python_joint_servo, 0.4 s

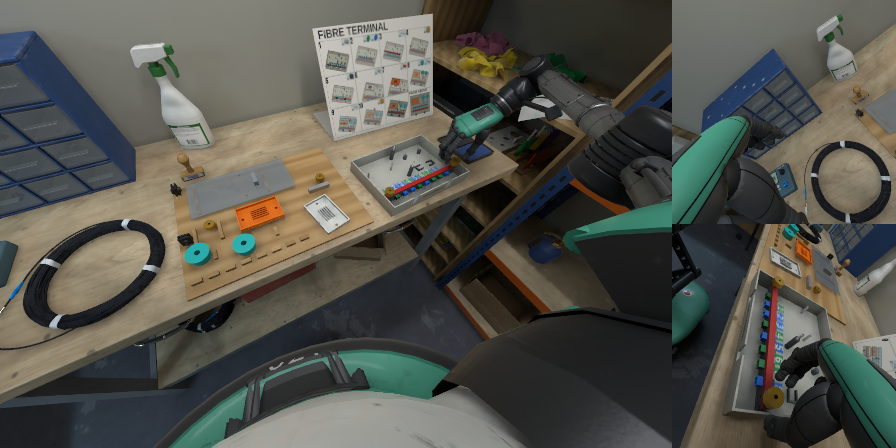R joints 72 58 -65 35 114 -96 -107, 484 -508 961, 1 1 -100, 13 99 1, 39, tips 15 20 124, 24 74 125, 6 74 126, -10 41 66, -22 39 59. L joints 94 86 -41 117 89 -105 37, 362 379 1301, 0 -1 -100, -99 -16 0, 96, tips 15 12 123, 21 -106 124, 4 -106 125, -13 -107 122, -28 -104 102. Torso joints 319. Base. Head -18 52. Camera 96 -22 1364, 54 -19 -82, -30 -95 2
right.servo_j([1.263, 1.010, -1.134, 0.617, 1.988, -1.676, -1.866])
right.gripper.move(0.039)
right.move_thumb(0.015, 0.020, 0.124)
right.move_index(0.024, 0.074, 0.125)
right.move_middle(0.006, 0.074, 0.126)
right.move_ring(-0.010, 0.041, 0.066)
right.move_little(-0.022, 0.039, 0.059)
left.servo_j([1.643, 1.503, -0.724, 2.037, 1.552, -1.835, 0.639])
left.gripper.move(0.096)
left.move_thumb(0.015, 0.012, 0.123)
left.move_index(0.021, -0.106, 0.124)
left.move_middle(0.004, -0.106, 0.125)
left.move_ring(-0.013, -0.107, 0.122)
left.move_little(-0.028, -0.104, 0.102)
torso.move(0.319)
base.move(0.000, 0.000, 0.000)
head.move(-0.307, 0.907)

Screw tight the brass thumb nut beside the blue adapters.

right.servo_j([1.255, 1.017, -1.134, 0.633, 1.986, -1.669, -1.856])
right.gripper.move(0.038)
right.move_thumb(0.015, 0.021, 0.124)
right.move_middle(0.006, 0.073, 0.126)
right.move_ring(-0.010, 0.041, 0.065)
right.move_little(-0.021, 0.039, 0.060)
left.servo_j([1.643, 1.504, -0.724, 2.037, 1.553, -1.835, 0.639])
